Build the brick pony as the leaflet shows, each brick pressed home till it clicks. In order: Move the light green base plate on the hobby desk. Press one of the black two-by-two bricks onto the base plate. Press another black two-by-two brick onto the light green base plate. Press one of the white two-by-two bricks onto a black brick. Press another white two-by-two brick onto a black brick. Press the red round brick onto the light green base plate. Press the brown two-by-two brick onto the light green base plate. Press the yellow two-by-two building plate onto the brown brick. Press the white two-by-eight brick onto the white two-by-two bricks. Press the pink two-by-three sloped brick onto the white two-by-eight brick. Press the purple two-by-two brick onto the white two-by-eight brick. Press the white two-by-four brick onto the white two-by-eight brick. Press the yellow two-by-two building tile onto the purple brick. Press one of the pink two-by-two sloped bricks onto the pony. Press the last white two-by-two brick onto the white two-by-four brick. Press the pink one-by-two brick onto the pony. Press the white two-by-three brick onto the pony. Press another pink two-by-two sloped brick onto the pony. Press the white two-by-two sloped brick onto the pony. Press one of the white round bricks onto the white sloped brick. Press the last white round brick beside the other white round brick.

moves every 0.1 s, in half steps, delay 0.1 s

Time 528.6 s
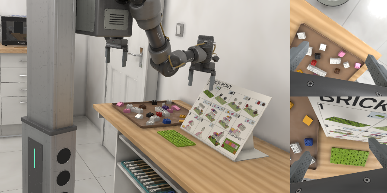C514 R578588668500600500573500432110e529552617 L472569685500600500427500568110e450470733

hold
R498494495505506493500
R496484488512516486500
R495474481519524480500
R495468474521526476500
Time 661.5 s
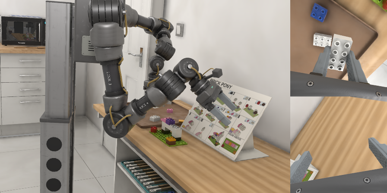C514 R583582532576563483464519409110e488599549 L524618682500600500427500431030e532524737

L545484395500516500500
L547486396500516500500
L547492396500516500500
L548494394498518499500
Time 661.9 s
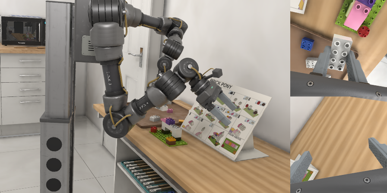C514 R583582532576563483464519409110e488599549 L533615661500600500420500440030e547522714

L548496394498516499500e532494396
L547498396500516500500e526492398
L543500405500514500500e518496408
L535502419498512499500e511496425
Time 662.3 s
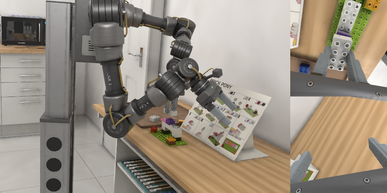C514 R583582532576563483464519409110e488599549 L543614639500600500413500450030e554521693

L523510449498508499500e504506452
L512518477501504498500
L504522495
L500518500
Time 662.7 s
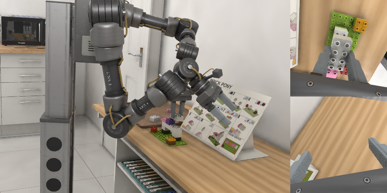C514 R583582532576563483464519409110e488599549 L548616627500600500411500455030e555522681

hold
hold
L500500500
hold
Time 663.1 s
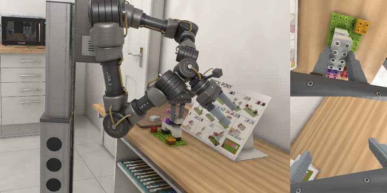C514 R583582532576563483464519409110e488599549 L548619627500600500410500455030e555523681

hold
L499506502
L499512502
L498518504
L498518504
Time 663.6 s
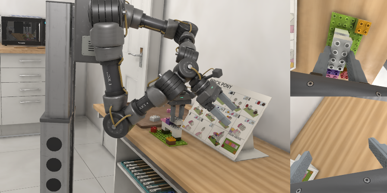C514 R583582532576563483464519409110e488599549 L548620627500600500411500455030e555524681

L498518504
L499516502
L499512502
L500510500
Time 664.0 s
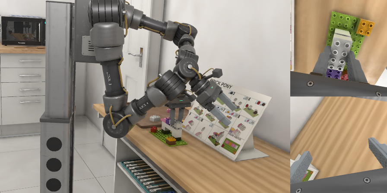C514 R583582532576563483464519409110e488599549 L548624628500600500411500455030e554527681

L498512499
L498520499
L498526499
L498530499
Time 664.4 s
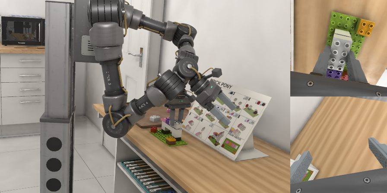C514 R582582532576562483464519409110e488599549 L548624628500600500411500455030e554528681

L498532499
L498530499
L498522499
L498512499
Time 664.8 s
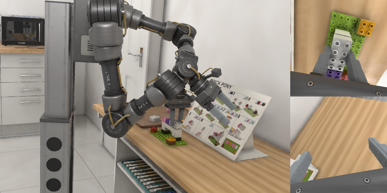C514 R582582532576562483464519409110e488599549 L548624628501600500410501455030e554528681

hold
L498510499
hold
hold
hold
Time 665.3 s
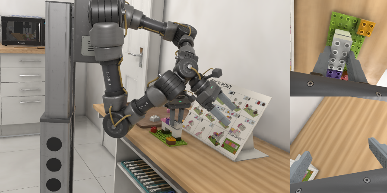C514 R582582532576563483464519409110e488599549 L548624628501600500411501455030e554528681

L498504499
L498496499
L498494499
L500492500
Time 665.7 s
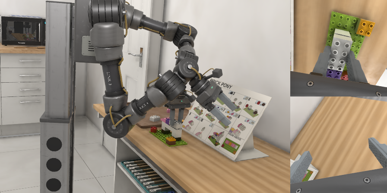C514 R583582532576563483464519409110e488599549 L548624628501600500411500455030e554528681

hold
hold
hold
L500504500
L498506499
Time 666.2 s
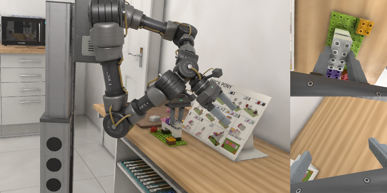C514 R583582532576563483464519409110e488599549 L548623628500600500411500455030e554527681

L498506499
L500508500
L500514500
L500518500
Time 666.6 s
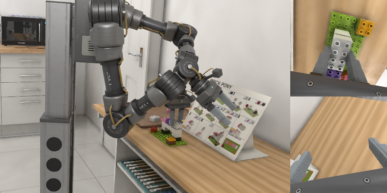C514 R583582532576563483464519409110e488599549 L548625628500600500411500455030e554528681

L500524500
L500528500499500502500
L500524500
L500522500
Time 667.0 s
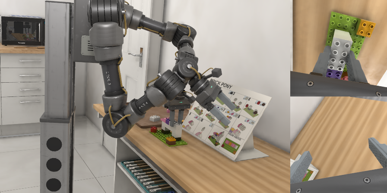C514 R582582532576562483464519409110e488599549 L548625628501600500411501455030e554529681

L500514500
L500506500
L500504500
hold
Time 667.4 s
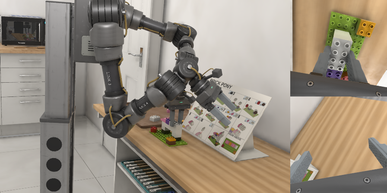C514 R583582532576563483464519409110e488599549 L548625628500600500411500455030e554529681

hold
hold
hold
L497502501500500500510
L497502501500500500508
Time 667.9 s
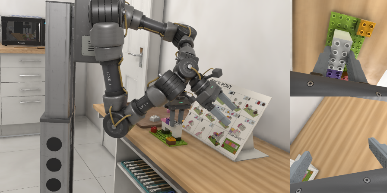C514 R583582532576563483464519409110e488599549 L548625628500600500411500455030e554529681

L500502500
hold
L500490500
L500472500
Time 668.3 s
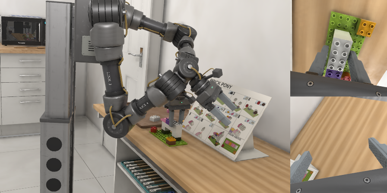C514 R583582532576563483464519409110e488599549 L548626628500600500411500455038e554529681

L491456511500496500500
L474448532500490500500e506458528
L456458555500482500500e503460546
L439478575500476500500
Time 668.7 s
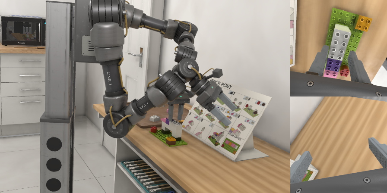C514 R583582532576563483464519409110e488599549 L545618630500600500412500453038e555523684

L432496587501472503500
L432502593501470503500
L442504595500468500503
L451508599500466500500
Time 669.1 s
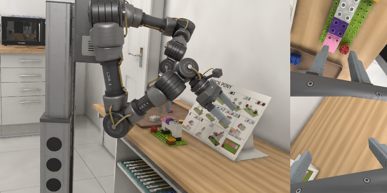C514 R583582532576563483464519409110e488599549 L533615647500600500423500437038e553522699

L467512601500464500500
L489518601502462501500e448500611
L515522595502462501500
L542528588500462500500
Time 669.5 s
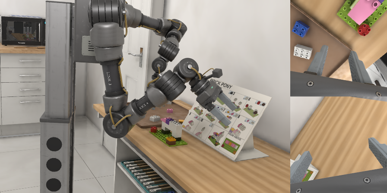C514 R583582532576563483464519409110e488599549 L526618668500600500441500419041e544524720

L561530577500464500500
L578532569500468500500
L588532560500470500500
L595532552500470500500
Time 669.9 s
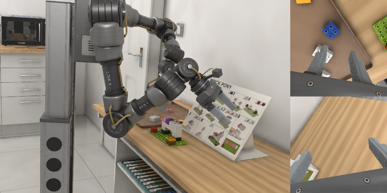C514 R583582532576563483464519409110e488599549 L538624684500600500464500407041e533524736

L593530547500472500500e505502493
L585528539500476500500
L571522533501482498500
L548516524501488498500
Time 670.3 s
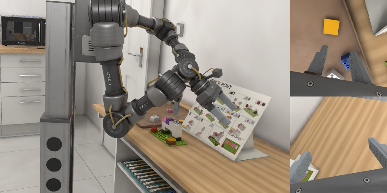C514 R583582532576563483464519409110e488599549 L557630694499600500483500402041e533524737

L527508513501492498500
L511504505
hold
L500500500
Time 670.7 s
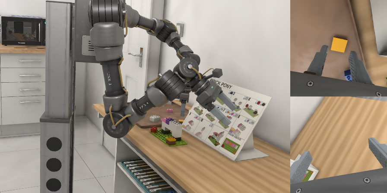C514 R583582532576563483464519409110e488599549 L564632698500600500489500401041e533526735

hold
L500500500500502500500
L500498500497510497500
L500498500494520493494
L499496502490534487500
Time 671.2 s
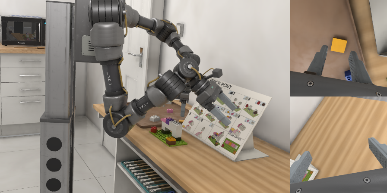C514 R583582532576563483464519409110e488599549 L564632697501600499486499401041e533526736

L500496500488546482490
L500496500488550478500
L500496500489548478500
L499496502492536482500
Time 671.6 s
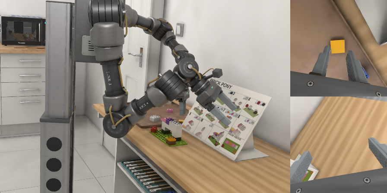C514 R583582532576563483464519409110e488599549 L564632697511599490458496409031e527525742

L500498500495524487469
L501498498499514493500
hold
hold
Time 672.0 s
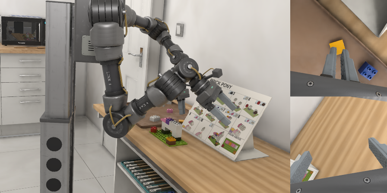C514 R583582532576563483464519409110e488599549 L564631698518597484441497420003e522524747

L500504500
L502516496
L504528495
L507536492
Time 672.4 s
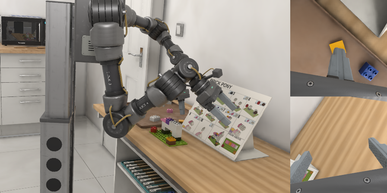C514 R583582532576563483464519409110e488599549 L564632697518597484440498420000e522525746

L507536494
L504530495e510514487
L502520501
L502510512
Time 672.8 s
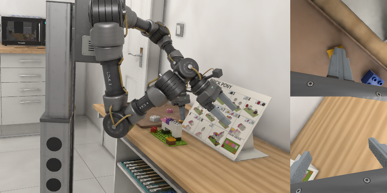C514 R583582532576563483464519409110e488599549 L565639696518597484440498420000e524530743

L502508522
L501508535
L500506537
L497494533
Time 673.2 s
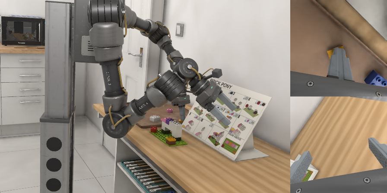C514 R582582531576563483464519409110e488599549 L566640698518597483440497420000e524529744

L494482521
L494468510500500500500
L491466505
L495476502
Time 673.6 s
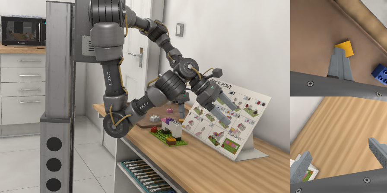C514 R583582532576563483464519409110e488599549 L565637703518597484440497420000e521527747

hold
hold
hold
hold
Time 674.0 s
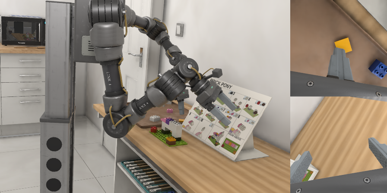C514 R583582532576563483464519409110e488599549 L564634704518597484440498420000e520525749

L512496507498488504516
L524492516498476506535
L527490518500462511500
L518492514504456517540
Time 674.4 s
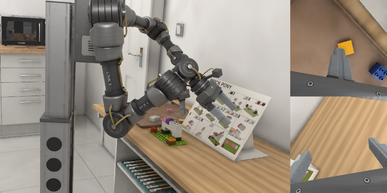C514 R582582532576563483464519409110e488599549 L567633705517597484447496415000e521525748

L502494501509452521540
L486500488514456523540
L477502482515464521540
L476502484513474516529
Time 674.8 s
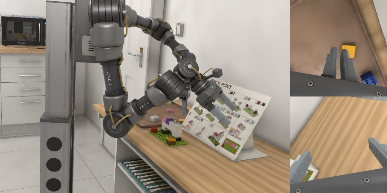C514 R583582532576563483464519409110e488599549 L567632706507600493477495403016e527525743

L482502491509486510500
hold
hold
hold
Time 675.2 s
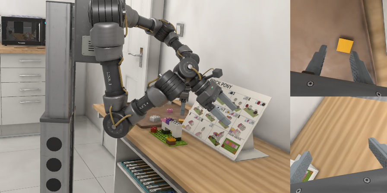C514 R583582532576563483464519409110e488599549 L564633703499600500489500401045e531526738

hold
L502518484499498497500e510508487
L502534473
L500544478
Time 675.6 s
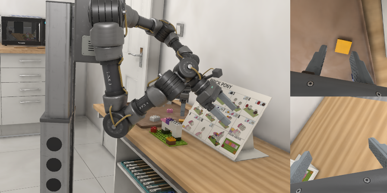C514 R583582532576563483464519409110e488599549 L564635702500600500490500401045e531526737

L499542491
L500528500
hold
L500500500
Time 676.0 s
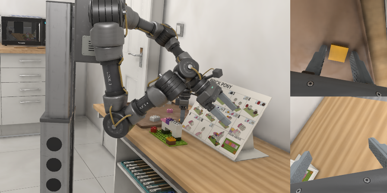C514 R583582532576563483464519409110e488599549 L564642700500600500490500400045e533531734

L499498497500500500460
L501500498500500500460
L500500500500500500460
hold
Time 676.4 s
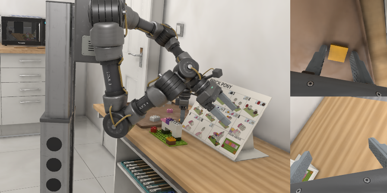C514 R583582532576563483464519409110e488599549 L564642700500600500490500400038e533531733

L500500500500500500469
hold
hold
hold
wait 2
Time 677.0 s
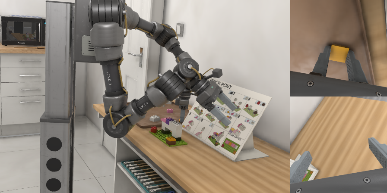C514 R583582532576563483464519409110e488599549 L564642700500600500490500400031e533531733

L500476500
L498450499500496500500
L490428487500484500500
L478422474500470500500
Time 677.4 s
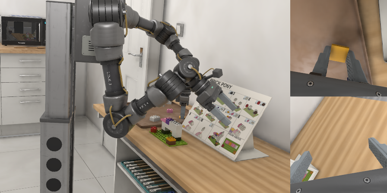C514 R583582532576563483464519409110e488599549 L564635699501600500493500400031e533529735

L465434460500456500500
L458452450499444502500
L458464444499438502500
L459466442499436502500e519492480
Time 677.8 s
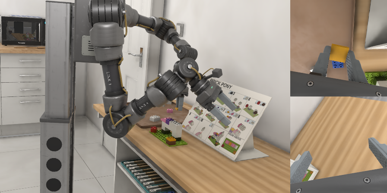C514 R583582532576563483464519409110e488599549 L557623691501600500526499403031e532523738

L460470440500436500500
L464470440500436500500
L466474441499436502500e530492465
L469476438499434502500e539480453
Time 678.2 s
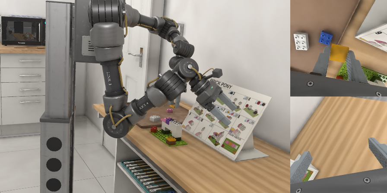C514 R583582532576563483464519409110e488599549 L549616679501600500565499424031e536522733

L474478437499434502500e541478448
L478480437500436500500e544474436
L482484434500436500500e541484432
L487488432500436500500e536496433
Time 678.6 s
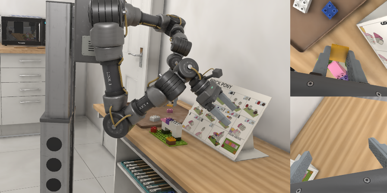C514 R583582532576563483464519409110e488599549 L544612666501600500592499461031e544518723

L494494430499436502500e535492426
L499498428499436502500e535482419
L502498427500434500500e530490422
L501500429498436499500e521504428
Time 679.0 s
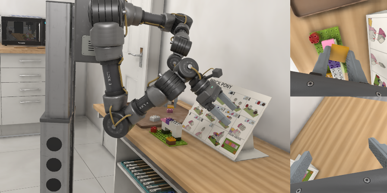C514 R583582532576563483464519409110e488599549 L542611652500600500600500505031e551516707

L502502438498444499500
L502504449500454500500
L500512468500470500500
L500518485500486500500
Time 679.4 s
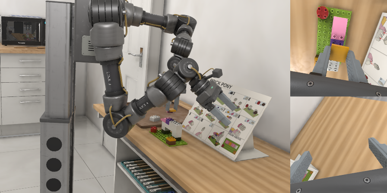C514 R583582532576563483464519409110e488599549 L542611639500600500591500541031e554517694

L500520496
L500516500
L499510502
hold
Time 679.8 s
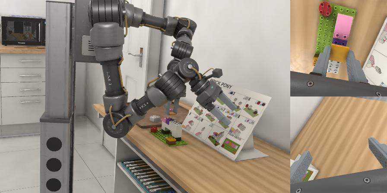C514 R583582532576563483464519409110e488599549 L542615638500600500590500544031e554521692

hold
hold
L500510500500498500500
L499522502
L497526501
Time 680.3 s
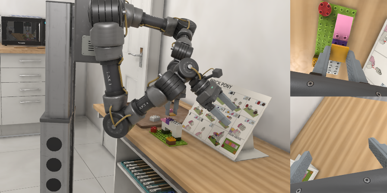C514 R583582532576563483464519409110e488599549 L542617638500600500589500545031e554521692

L498524499
L500516500
L500510500
L500510500
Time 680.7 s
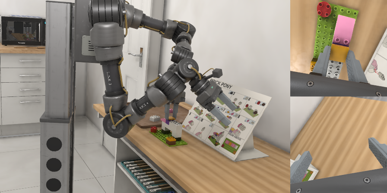C514 R583582532576563483464519409110e488599549 L542621639500600500589500545031e553525692

L500514500
L500518500
L500520500
hold
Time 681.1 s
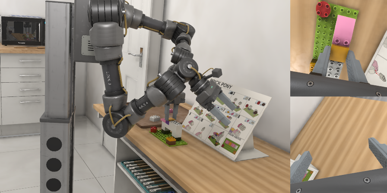C514 R582582532576562483464519409110e488599549 L542622639500600500589500545031e553526692

hold
L500510500
L500504500
L500502500
hold
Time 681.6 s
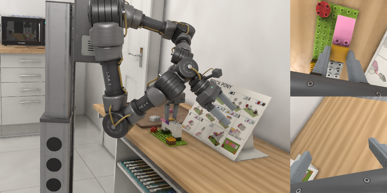C514 R582582532576563483464519409110e488599549 L542622639500600500589500545031e553527692

hold
L500502500500500500510
L500502500500500500508
hold
hold
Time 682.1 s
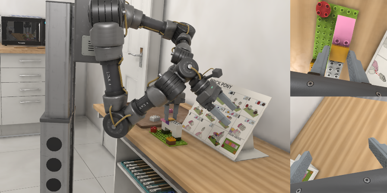C514 R583582532576563483464519409110e488599549 L542622639500600500589500545041e553527692

L500496500
L497480501
L495462507
L482456529
